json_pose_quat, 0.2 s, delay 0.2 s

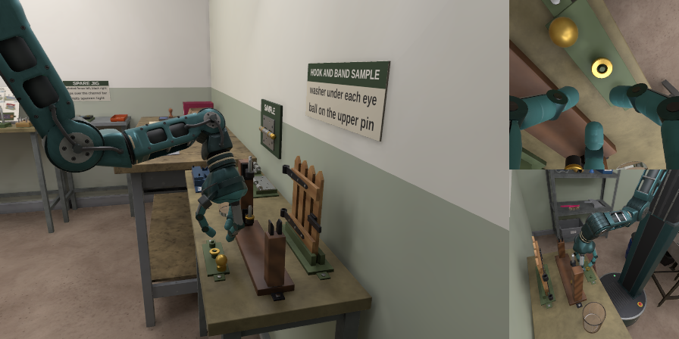R 469 42 916, 0 13 -99, -30 95 12, 34, tips 0 -25 152, 22 13 153, -22 13 152. Camera 264 -640 1277, 36 89 -29, 93 -38 1
{"arm": {"position": [0.469, 0.042, 0.916], "rotation": [0.008, -0.149, 0.987, 0.065], "gripper": 0.034, "thumb": [0.000, -0.025, 0.152], "index": [0.022, 0.013, 0.153], "middle": [-0.022, 0.013, 0.152]}}

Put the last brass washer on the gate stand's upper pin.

{"arm": {"position": [0.445, 0.034, 0.900], "rotation": [0.002, -0.226, 0.974, 0.004], "index": [0.022, 0.012, 0.153], "middle": [-0.022, 0.012, 0.152]}}
